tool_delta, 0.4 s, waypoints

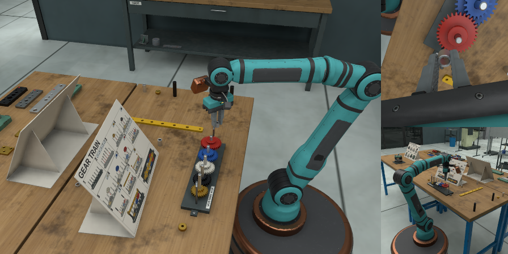R 105 799 1097, 0 100 2, -86 1 -51, 19. Base. Camera 1818, 0 60 80, 100 0 0

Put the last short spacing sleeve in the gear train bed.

R546568519499501499490 B500500500
